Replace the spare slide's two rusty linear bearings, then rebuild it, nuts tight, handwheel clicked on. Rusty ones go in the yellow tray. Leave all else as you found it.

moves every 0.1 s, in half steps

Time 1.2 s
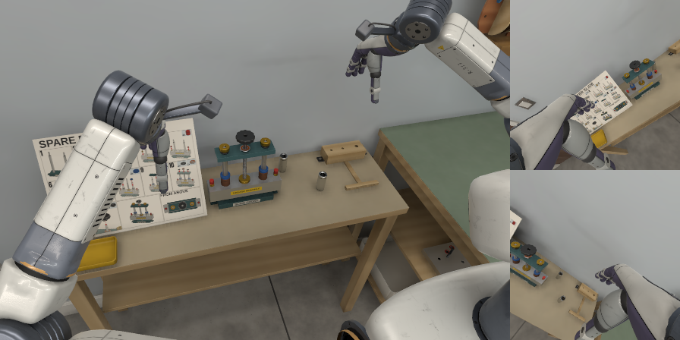C544 R565607437500600500474500597096t515488623i521606624m504606625r487607622l472604602e641600394 L460614373500600500526500403096t515512623i521394624m504394625r487393622l472396602e433614291

hold
B500505500
B500517500
B500534500
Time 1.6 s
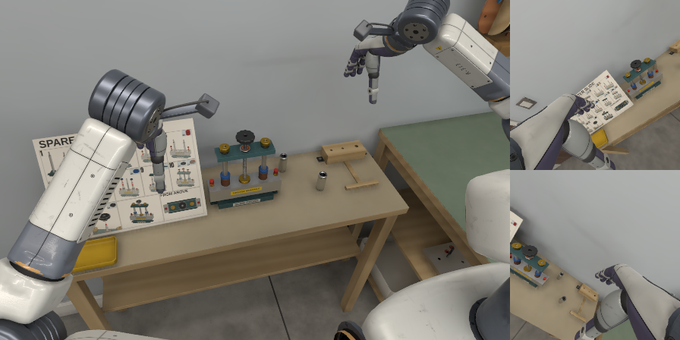C544 R563607436499600500474500597096t515488623i521606624m504606625r487607622l472604602e639600393 L458613373499600500526500403096t515512623i521394624m504394625r487393622l472396602e431614290

B500548500
B500554500
B500553500
B500545500
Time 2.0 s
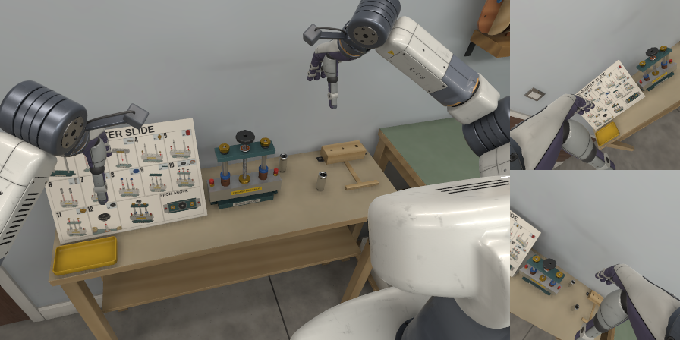C544 R539607430500600500474500596096t515488623i521606624m504606625r487607622l472604602e619600388 L434614366501600500526500404096t515512623i521394624m504394625r487393622l472396602e411614284

B500532500
B500515500
hold
hold
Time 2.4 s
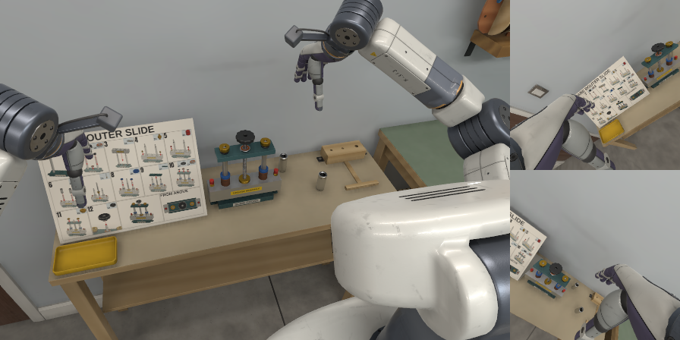C544 R534607428500600500474500597096t515488623i521606624m504606625r487607622l472604602e610600385 L429614365500600500526500403096t515512623i521394624m504394625r487393622l472396602e402614282

hold
hold
hold
hold
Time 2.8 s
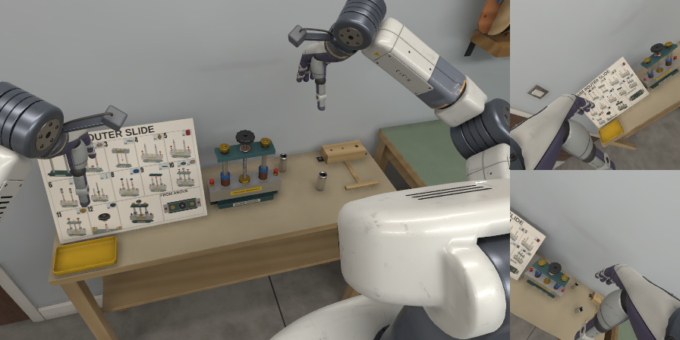C544 R534607429500600500474500597096t515488623i521606624m504606625r487607622l472604602e611600386 L429614365500600500526500403096t515512623i521394624m504394625r487393622l472396602e403614282

hold
hold
hold
hold
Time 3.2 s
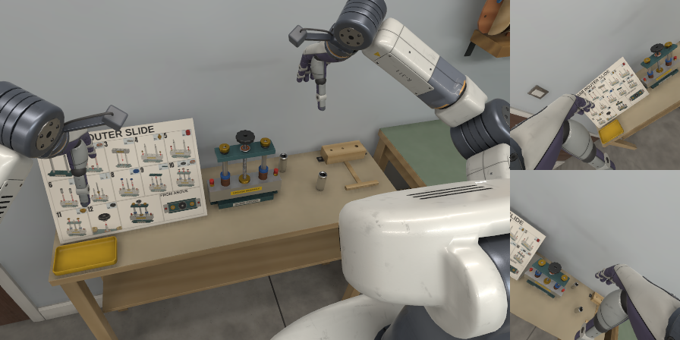C544 R535607429500600500474500597096t515488623i521606624m504606625r487607622l472604602e611600386 L429614365500600500526500403096t515512623i521394624m504394625r487393622l472396602e403614282

hold
Li498500500m500512501r500507501l500501501
Li496500500m500543488r500533498l502518507
Li495500500m501558464r501561474l505549500
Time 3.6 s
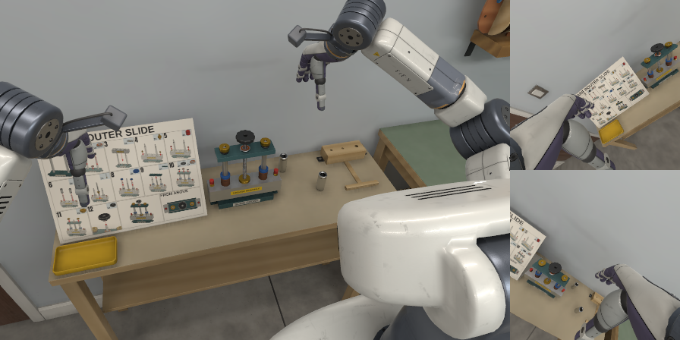C544 R535607429500600500474500597096t515488623i521606624m504606625r487607622l472604602e611600385 L429614365500600500526500403088t515512623i518395624m504424620r488415622l473407607e403614282

Lm502544455r502555453l507563474
Li498500500m502520466r500530452l504543454
Lm501505485r500508472l501515461
Lm500502493r501501488l500501482
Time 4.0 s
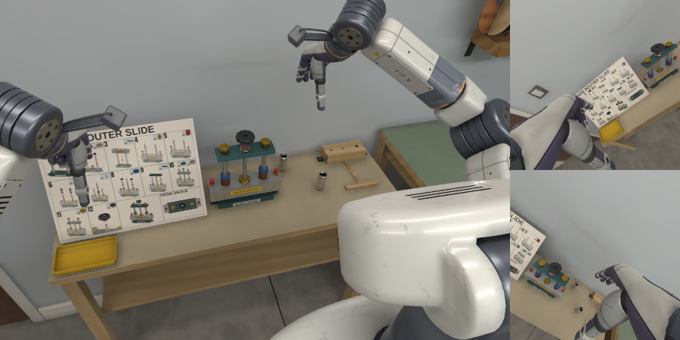C544 R534607429500600500474500597096t515488623i521606624m504606625r487607622l472604602e611600385 L429614365500600500526500403072t515512623i516395624m506456579r489460570l478461565e403614282

Lm500500495l501500494
Rm500499500 Ll501500496
Ri498500500m500488501r500494501l500499500 Lr500500498
Ri496500500m500457488r500467498l502482507
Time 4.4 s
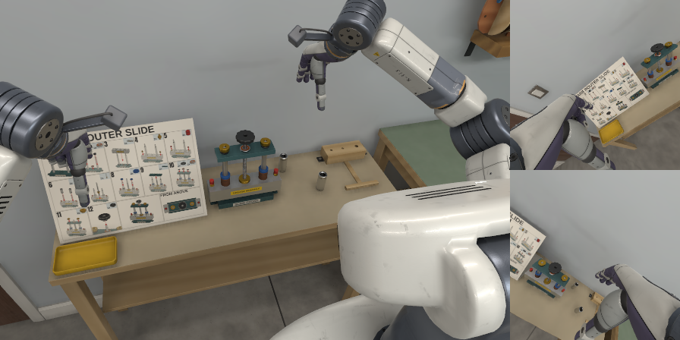C544 R535607429500600500474500597096t515488623i521606624m504603626r487606622l472604602e611600386 L429614365500600500526500403072t515512623i515394624m506456575r490460567l479461560e403614282

Ri495500500m502442464r502438474l505451500
Rm502456455r502445453l507438474
Ri498500500m502480465r503469452l505456455
Rl503484459
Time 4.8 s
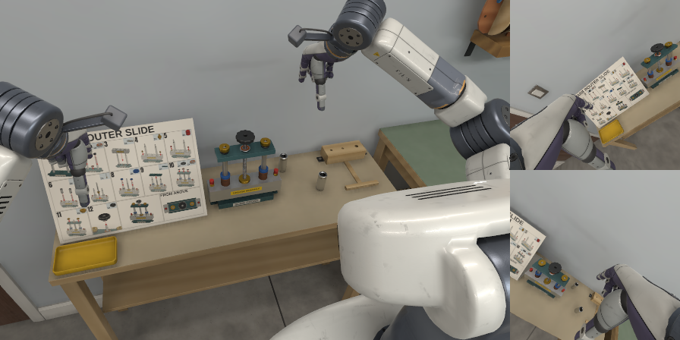C544 R535607429500600500474500597071t515488623i516604624m506544580r490540575l478538572e611600386 L429614365500600500526500403072t515512623i515394624m506456574r490460566l479461560e403614282

Rm500498493r500499491l500499480
Rm500500496r500500498
R494508503500502503500t500510501i500490501r500501496l501501497 L504504504t500490502i500510502
R484522512499508510500t500512501i500489501 L513512509t500488501i500511501
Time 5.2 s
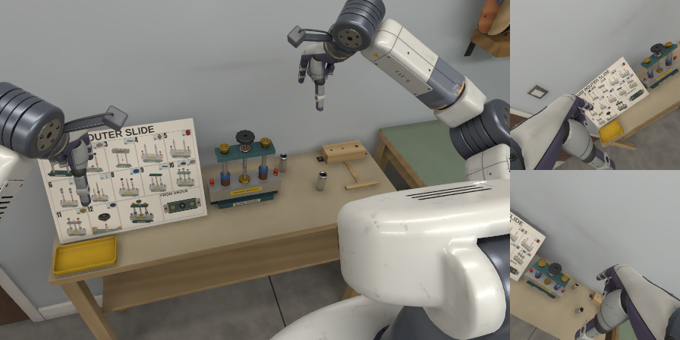C544 R534608429498600500475499597063t515493624i516599625m506544575r490540568l479539560e611600386 L430614365500600500526500403064t515507624i515401625m506456574r490460566l479461560e403614282

R470540521499514518500t500514501i500486501 L525526520503502500500t500487501i500513501
R459556530500518524500t500506501i500494501m500500499 L538542532507504501500t500489500i500511500
R451566533500522530500t501522500i501478500m500500497r500500497l500500499 L550556543507504501500t500489500i500513500
R448568536500524533500t500507500i500493500m500500499r500500499l500499500 L559562548507504501500t500488500i500512500
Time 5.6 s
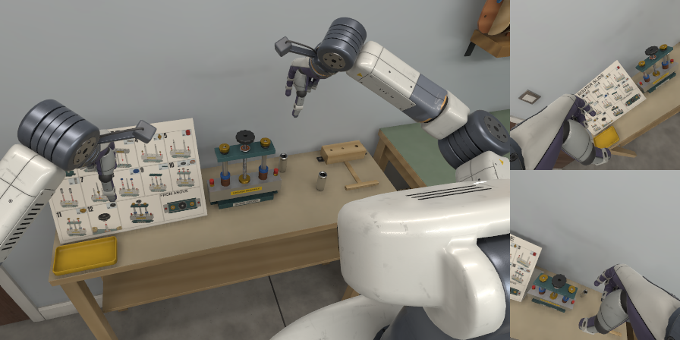C544 R524619435480598501489497599036t516511625i516581626m506544573r490540565l479540559e609608387 L438623372499600504524504403041t515492625i516416625m506456574r490460566l479461560e403616286

R446568535500524533500t501522498i501479498m500500498r500500497l500500499 L565566551509506502500t500494500i499500500
R448568534500522533500t499492499i499510499m500500502r500500501l500500501 L566568552510506501500t500489499i500511499m500500499r500499499l500500499
R449568532501522531500 L565568551510506501500t500499500i500504500m500501500r500499500l501500500
R448568534501524531500i499514500 L565568551508504500500t500498500i500504500
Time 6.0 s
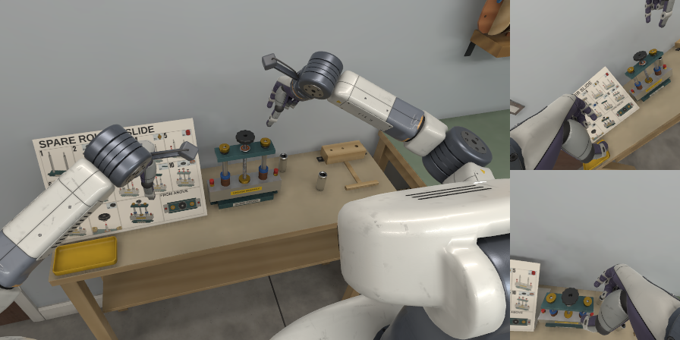C544 R514631441462592505504496600037t515511624i515584625m506544574r490540566l479539559e605619389 L450636382499600509520510403028t515483624i515425625m506456574r490460565l479461559e404620295

R448568534499524531500 L565568551510504501500r500500501e515522552
R448572534499524531500 L565570554510506501500t500499500
R453574528500520527500 L565568554509506502500
R464572519502514518500 L565568551509504502500
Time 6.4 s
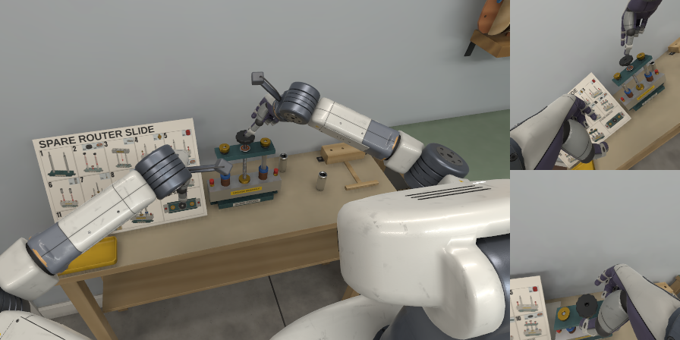C544 R502648449443581513522500598045t515506624i515588625m506544575r490540566l478539559e599630389 L465652395498599516516516403029t515484624i515423626m506457574r490460566l479461560e408626307

R475568512502508510500 L565568551510504501500
R483560506e491540492 L565568551510506501500
R490546502 L565568551510506501500
R497524500 L565568551510506501500
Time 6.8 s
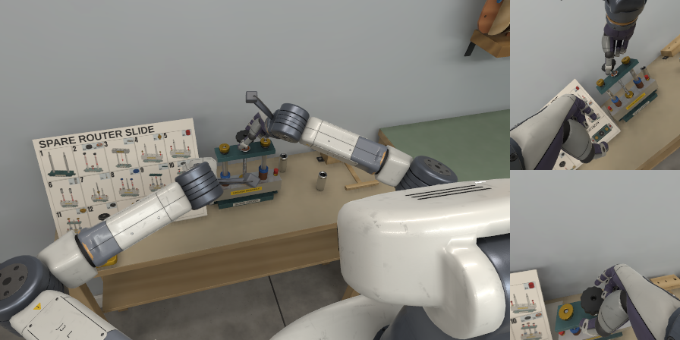C544 R498659450442580514524500597045t515506624i515588625m506544575r490540566l478539559e596638388 L479666406498597522512522403029t515484624i515423626m506457574r490460566l479461560e416634319

L565568551510504501500e545540552
L566568552510504501500m500499500e551540551
L565568554510506501500e552540547
L563568552509506502500
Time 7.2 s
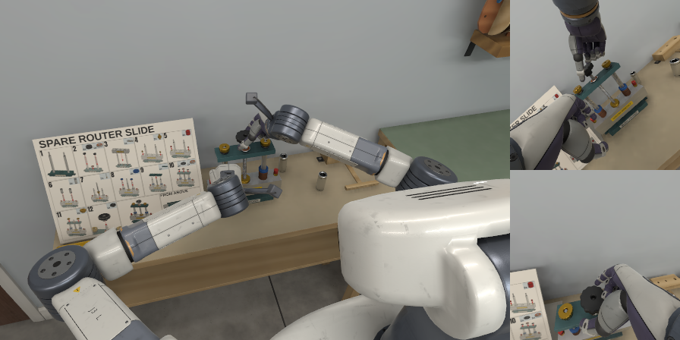C544 R498659450442580515524500597045t515506624i515588625m506544575r490540566l478539559e596638388 L492680417498596528508528405029t515484624i515423626m506456574r490460566l479461560e426643329

L558566553507504501500
L548564557507504501500
L530554562507502501500
L509544565
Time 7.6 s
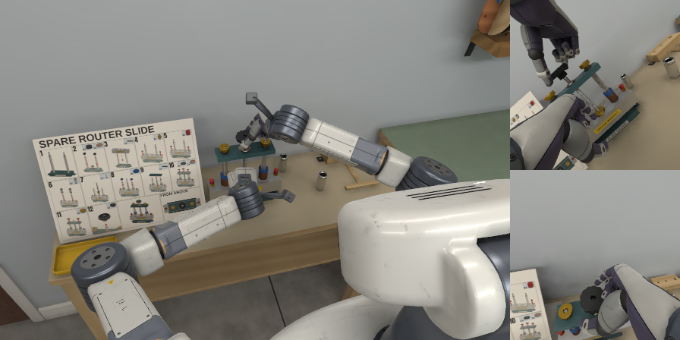C544 R498659450442580515524500597045t515506624i515588625m506544575r490540566l478539559e596638388 L501692429498595533506533406029t515484624i515423626m506456574r490460566l479461560e437651337

L493536561503500500500e529506518
L484530556
L485526543
L491526524
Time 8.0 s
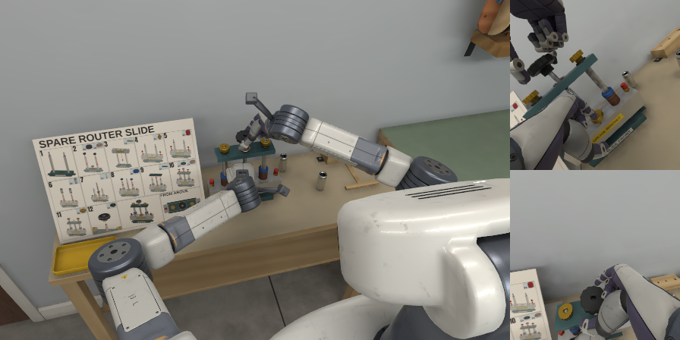C544 R498659450442580515524500597045t515506624i515588625m506544575r490540566l478539559e596638388 L499699439498594533506533406029t515484624i515424626m506456574r490460566l479461560e443652340

L496522507
Li500498500
Li500498500
L496512504
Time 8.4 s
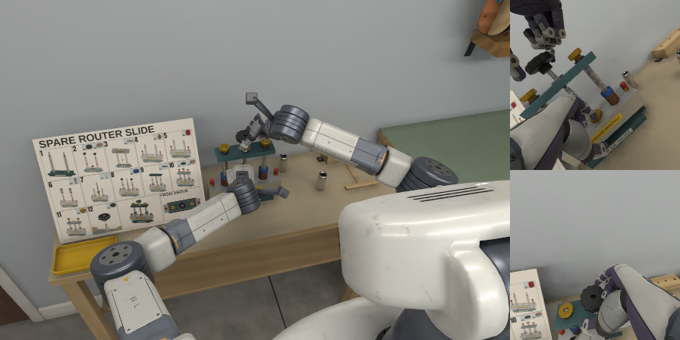C544 R498659450442580515524500597045t515506624i515588625m506544575r490540566l478539559e596638388 L499699439498594535506535406029t515484624i515424625m506456574r490460566l479461560e444654340

hold
hold
hold
R499504507 Li500498500
hold
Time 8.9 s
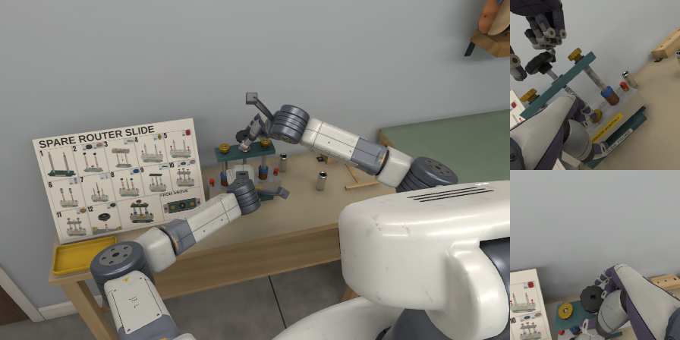C544 R499659450442580515524500597045t515506624i515588625m506544575r490540566l478539559e596638388 L499699439498594535506535407029t515484624i515424625m506456574r490460566l479461560e444654340

R499504507
Li501497501
hold
hold
R501500501
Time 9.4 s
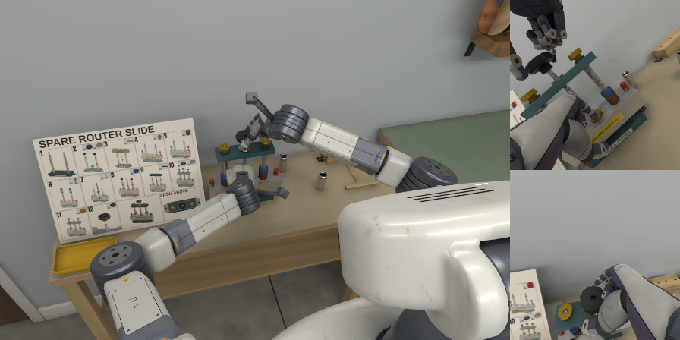C544 R498659450442580515524500597045t515506624i515588625m506544575r490540566l478539559e596638388 L499699439498594535506535407029t515484624i515423626m506456574r490460566l479461560e443654340

R503498500 Li500497500
hold
R502502504
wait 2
Rt500506500i500495500
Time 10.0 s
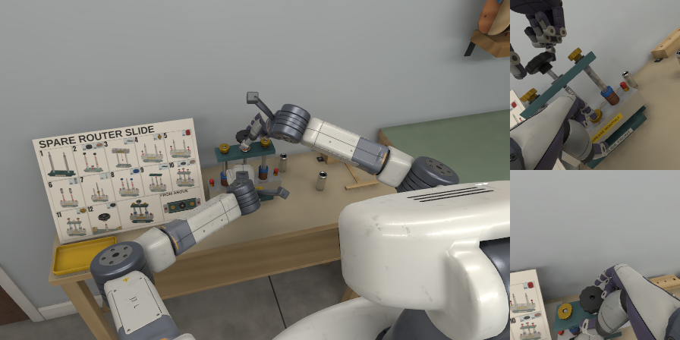C544 R499658450442580515524500597045t515506624i515588625m506544575r490540566l478539559e597638388 L499699439498594535506535407029t515484624i515423625m506456574r490460566l479461560e443654340

Rt500514500i500487500
hold
Rt500511500i500488500
Rt500501500i500499500
Rt502514498i502482497m500500498r500500499l500500499
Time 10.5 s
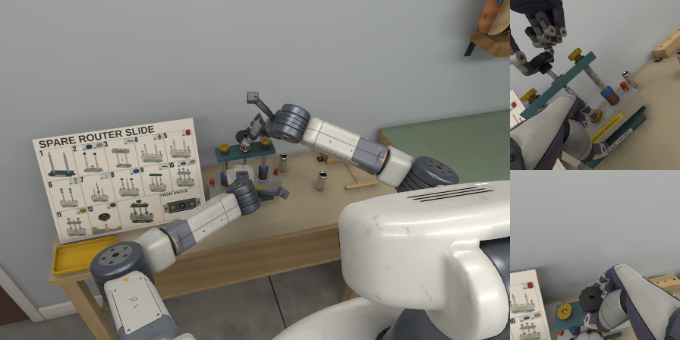C544 R499658450442580515524500597029t515518624i515579626m506544574r490540566l478539559e597638388 L499699439498594535506535407029t515484624i515423625m506456574r490460566l479461560e443654340

Rt503533490i504464489m500500497r500500497l501500497
Rt505547480i507451478m500500497
Rm500500497r500500497
R500492503t506548479i509449477m500500497r500500497l501500498
R500476503i508448476m500500497l501500498 Li500497501
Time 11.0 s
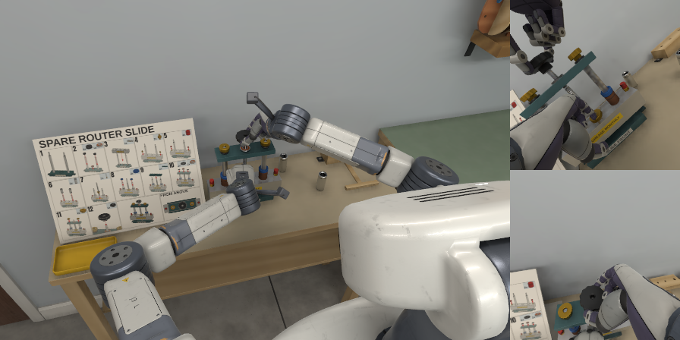C544 R499658450442580514524500597025t514521624i515579625m506544570r490540562l479539556e597638388 L499699439498594535506535407030t515484624i515423625m506456574r490460566l479461560e443654340

R500464506t506545480m500500497r500500497l500500498
R502464504m500500497r500500497l500500498
R500482506 Li500497500
R499494504m501500497r500501497l500501498
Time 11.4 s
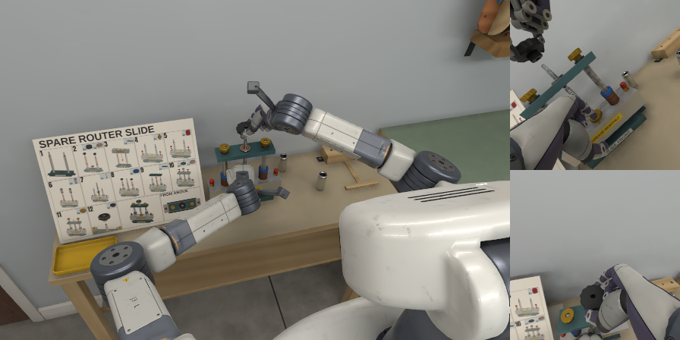C544 R499651450441580515524499597025t514522624i515580625m506544567r490540559l479539554e596634388 L499699439498594535506535407030t515484624i515422626m506456574r490460566l479461560e443654340

hold
Rm500500497l500501498
hold
Rm500501498r500501499l500501499 Li500498499
hold
R499504504
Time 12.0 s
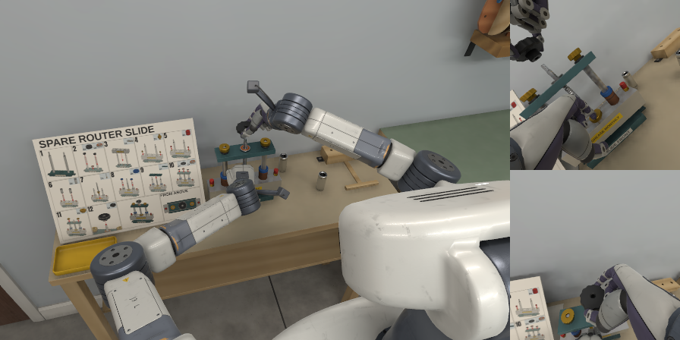C544 R499651450442580515524500597025t514522624i515580625m507545562r490541556l478541551e596634388 L499700439498594535506535407030t515484624i515422625m506456574r490460566l479461560e444654340

Rr500502499
hold
Li500499500
hold
R507500504t506539485i507451482 L497502497t500507500i501491500
R524492503500504500500t506534487i506455485 L501482487496502499500i501490500
R552492502500510500500t504531489i505458487 L507460466i501490500
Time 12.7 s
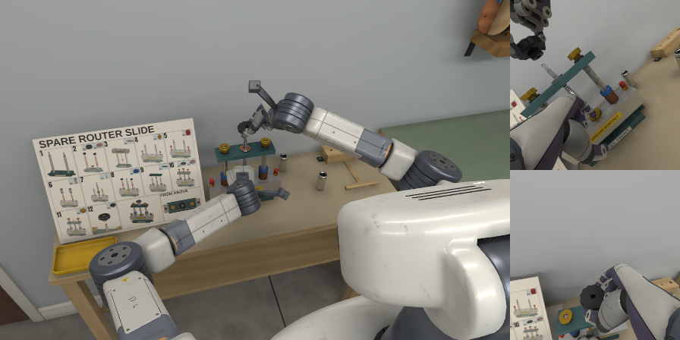C544 R501651451442580515525500597026t516522624i513580624m507545562r490543556l478541551e598634388 L500699438498594534505534406038t515489625i515416625m506456574r490460566l479461560e442654340

R582498499500516500500t502530491i506461489 L511442434497502500500i500495500e462476485
R602508498500518500500t501528491i503462489 L501434425497504500500i500502500e452468478
R609514499500520500500i497465490 L472424450497508497500i499504500e442454472
R606526502500520500500t505531491i504468491 L444416481496510496500
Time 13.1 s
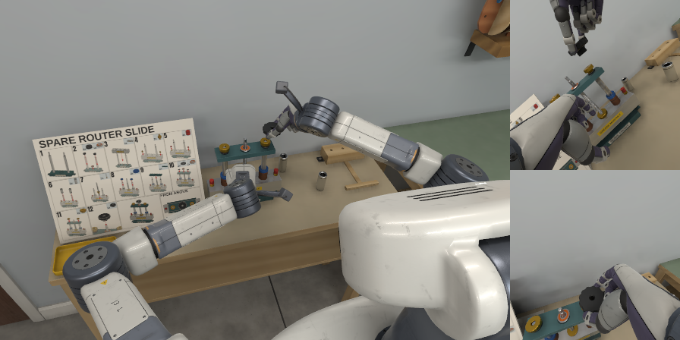C544 R520652451444580523537499593028t515518624i514576625m507545562r490543556l478541551e613636386 L499685426500594533502533406041t515491624i515414625m506456574r490460566l479461560e433647335

R598544502500518500500 L425414502494512495500
R581562500500514500500t503530492i505469492 L421414509495514493500i500501500
R558584499497510500500 L421416512497514494500
R535602500499506499500t502530492i502470491 L428422513497512494500
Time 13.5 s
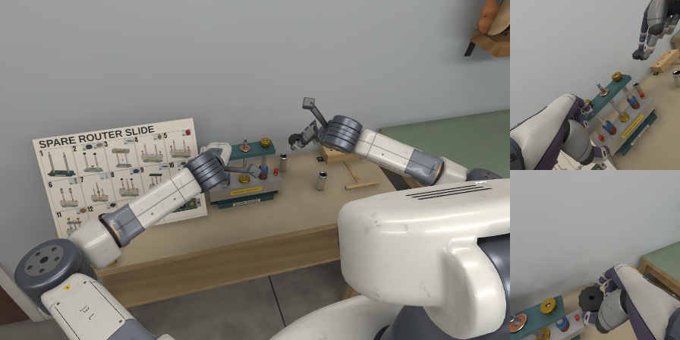C544 R538664451446580528547500588028t516518624i515576625m507545562r490543556l478541551e626641381 L484668427507595530495531405040t515491624i515416625m506456574r490460566l479461560e422636328

R514610502t502530492i504470492 L443438513497510497500e476454481
R504614501500502500500 L459458509497506497500
R500614500 L480480504499504499500
R499610499
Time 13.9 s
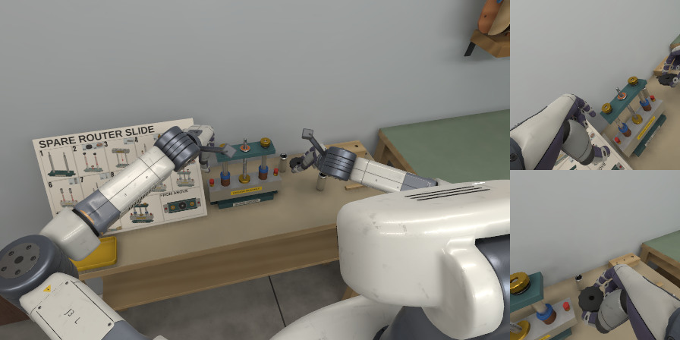C544 R540687451447580529548500588028t516518624i516576626m507545562r490543556l478541551e627651377 L475658429510595528490529405040t515491624i515416625m506456574r490460566l479461560e419629325

R500612500
R500604500
R499592499e487508499
R500572497e487472518
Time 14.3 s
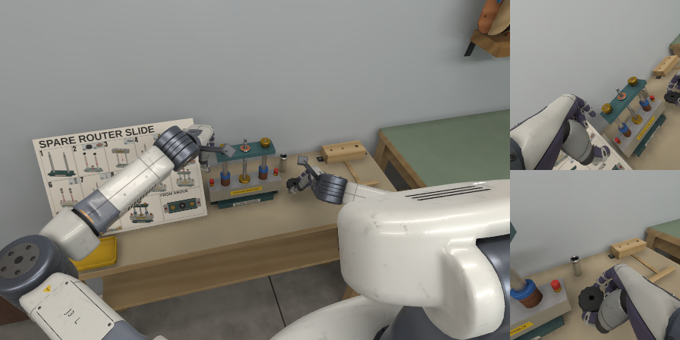C544 R539709451447580529548500588028t516518624i516576626m507545562r490543556l478541551e624658375 L475658429510595528490529405040t515491624i515416625m506456574r490460566l479461560e419629325

R501550501e487454526
R503534500e488468519
R501514501e495484509
L500500500
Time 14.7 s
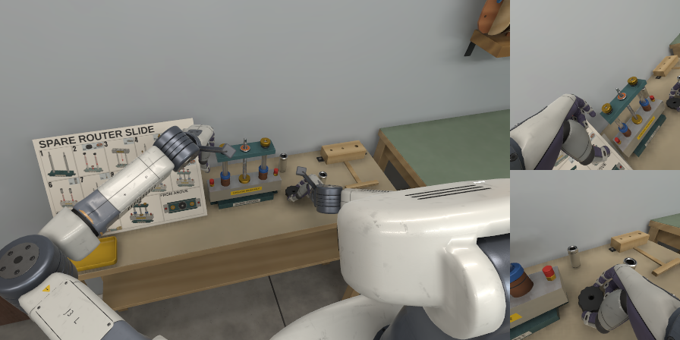C544 R539716451447579529548500588028t516518624i516576626m507545562r490543556l478541551e622651379 L475658429510595528490529405040t515491624i515416625m506456574r490460566l479461560e419629325

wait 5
L500502503
hold
hold
hold
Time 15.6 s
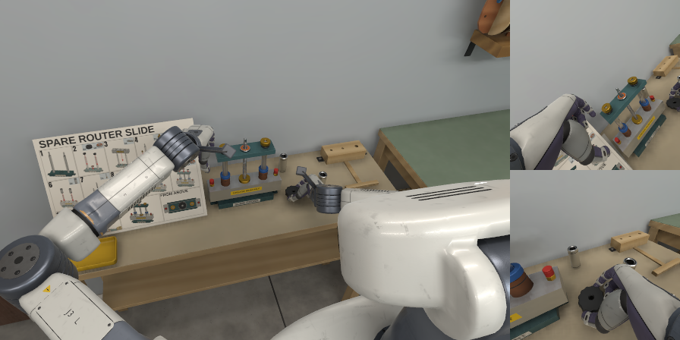C544 R539716451447579529548500588028t516518624i516576626m507545562r490543556l478541551e622651379 L475658429510595528490529405040t515491624i515416625m506456574r490460566l479461560e419629325

Rt500517497i501483497 L511506524
R501504499500502500500t500502500i500498500 L523512546
Rt500498500i500502500 L537522569
Rt500496500i500504500 L539528576
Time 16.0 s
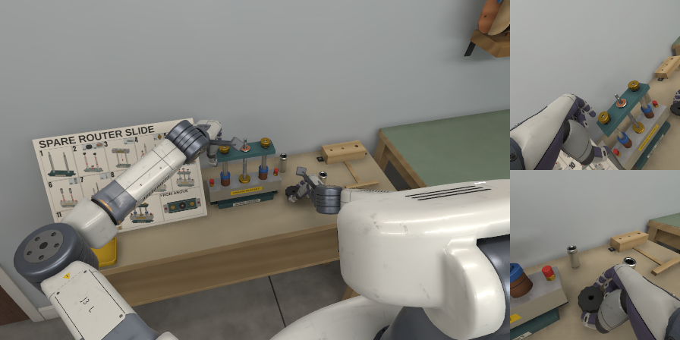C544 R539716451447579530549500587031t516515624i516578626m507545562r490543556l478541551e622652379 L480661439510595528490529405040t515491624i515416625m506456574r490460566l479461560e425630332

R500502500t500490500i500509500m500499502r500499502l500499501 L529540554
R500494500t499491500i499509500m500499507r500498504l500499504 L512548522
R499474499500498500500t499496500i499503500m500499509r500499503l500499503 L500536494
R499454499500494497500m500499507r500499506l501499505 L494512483
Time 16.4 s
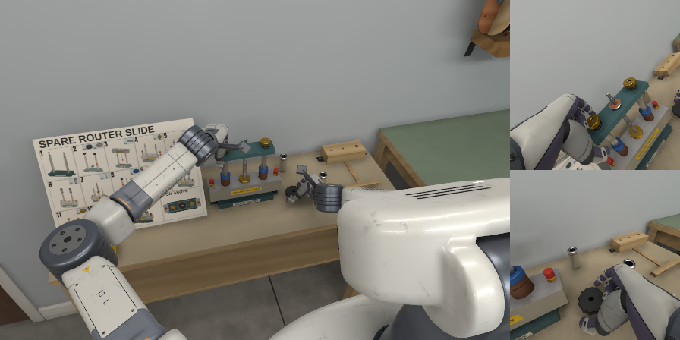C544 R539713451447580529548500588042t516507624i515586626m507544570r490542559l478540554e623651379 L483669443510595528490529405040t515491624i515416625m506456574r490460566l479461560e430634337

R497440500505486491500t499502500m499500505 L482500478
R496434499508476485500l500500503 L473498476e473492476
R494438497511470483500m500500502r500500502l500500502 L474500469
R491440495511470483500m500500501r500500502l500500502e515450508 L487498461i500506501
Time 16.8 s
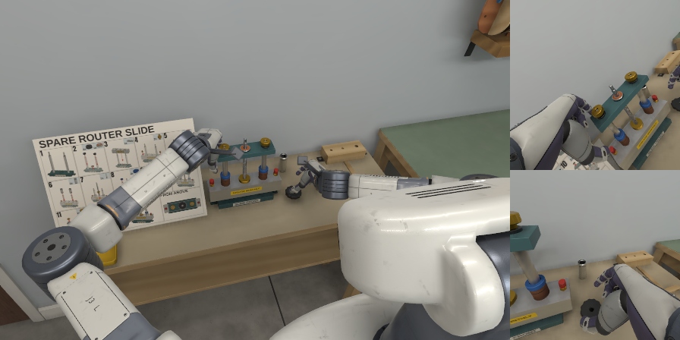C544 R539701451451583525532490594040t515509624i515585626m506543574r490541564l478540558e627643381 L479669438510595528490529405043t515491624i514411625m506456574r490460566l479461560e426634332

R493442493511470483500 L510498463i501507501
R493442493509468481500r500500502 L530498470i502508501
R496446496510468480500r500499501l501499501 L542500490i502506500
R496446499511468483500 L546500509500502500500
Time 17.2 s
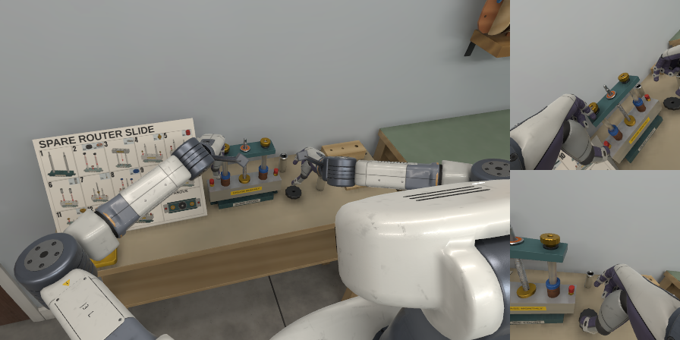C544 R537689449458588522508480598040t515509624i515584626m506543574r490540566l479539560e629633382 L483668433510595529491530405037t515491624i515423625m506456574r490460566l479461560e424635330

R494446497511468483500 L534500528i502498500
R493446499511468483500 L515502538i501493500
R491448498509470481500 L489504536i500490500
R491446498509470481500 L467502530i499488500
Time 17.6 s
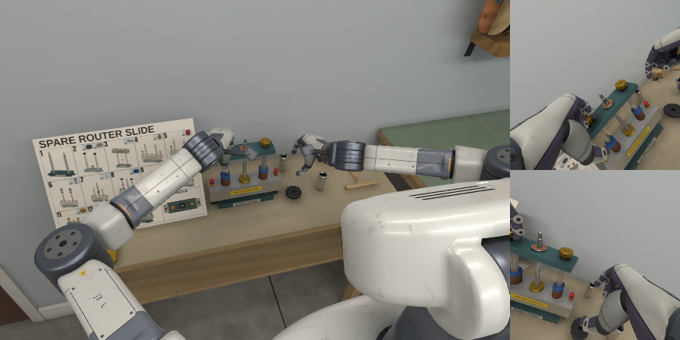C544 R537678448465591519484473595040t515509624i515584626m506543574r490540566l479539560e631624382 L487669439510595529489530405037t515491624i518421625m506456574r490460566l479461560e429635335

R490446496510468480500 L454502512i498489500
R487442496512468481500 L449500497i497494500
R481444494511468483500 L465498476
R474446496511470483500e483440501 L487498464i498505500
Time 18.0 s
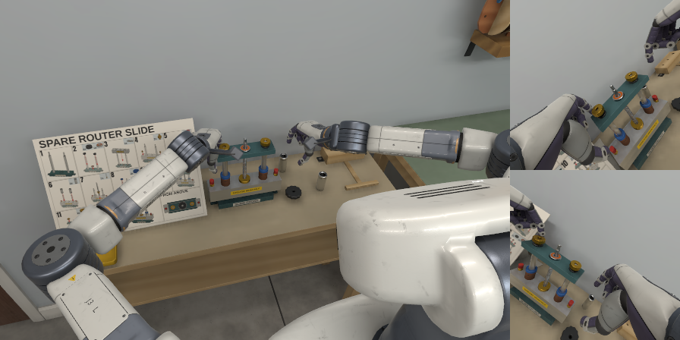C544 R533667448473594520459470586040t515509624i515584626m506543574r490540566l479539560e631613381 L478669438510595529491530405044t515491624i515408625m506456574r490460566l479461560e426634332

R455456505509474484500e458448510 L511498464i499506500
R431470516506478487500 L528500472i500508500
R415494522502488491500 L541500491i502507501
R416514524 L549500509i503506501e521496524
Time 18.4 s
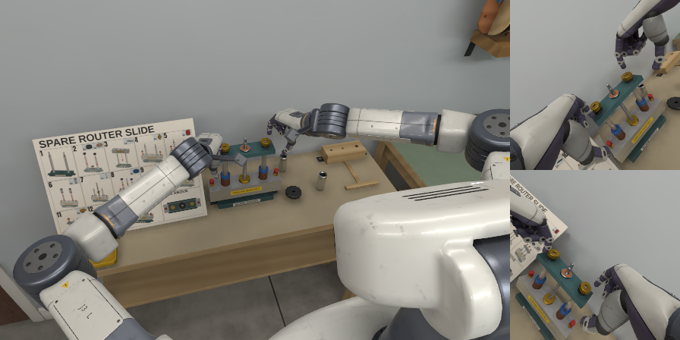C544 R518662450478596520446471579040t515509624i515584626m506543574r490540566l479539560e618606385 L481668433510595529493530405038t515491624i513420625m506456574r490460566l479461560e424635330

R447536517 L547504526i503502501
R483548509500500503500 L523502540i502495500
R506536500 L495504541i501489500
R507516490 L469502531i500486500
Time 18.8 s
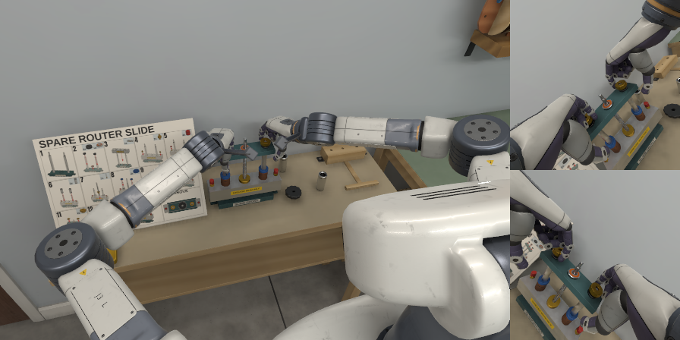C544 R516669452477595520446470579040t515509624i515584626m506543574r490540566l479539560e611610387 L487668440510595529490530405037t515491624i518421625m506456574r490460566l479461560e429635335

R497502473 L454500512i498487500
R488500459 L449498494i498493500
R497498456i500497500 L465498476i498500500
R514498461i500494500 L487498464i498504500
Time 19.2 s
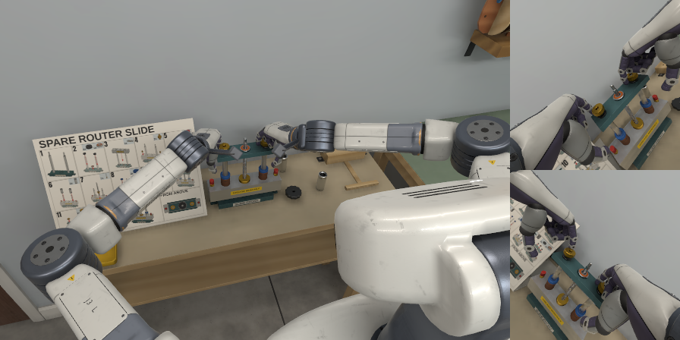C544 R514669444477595520446471579042t515509624i515589625m506543574r490540566l479539560e614611387 L478669438510595529491530405044t515491624i515409625m506456574r490460566l479461560e425634332

R534498477i500493500 L514496464i499505500
R545498498i499493500 L533498473i500507500
R542500519i498494500 L542500492i501506500
R534502539 L547500511e521496524
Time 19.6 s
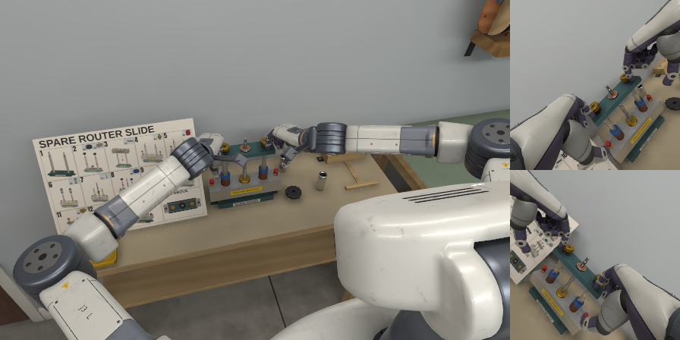C544 R520668443477595520445470578036t515509624i516577626m506543574r490540566l479539560e620611385 L482668433510595529492530405038t515491624i513420625m506456574r490460566l479461560e424635330

R512504546 L541504529
R492506544i498507500 L515502543i502495501
R469504526i498510500 L486504542i501491501
R456502503i499511499e462492509 L465502530i500491500
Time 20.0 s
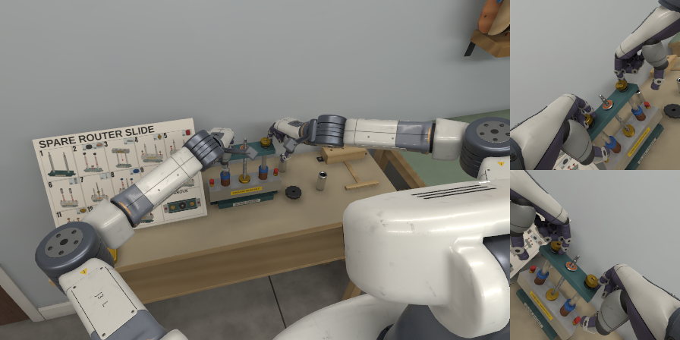C544 R521669450477595520446470579037t515509624i514579625m506543574r490540566l479539560e617611386 L487668439510595529490529405038t515491624i517420626m506456574r490460566l479461560e429634335

R458500481i500509499e473494505 L454500509i499492500
R467498465i502504500 L453498492
R488496459i503498501 L466498475i498502500
R511496461i503494501 L487496464i498506500
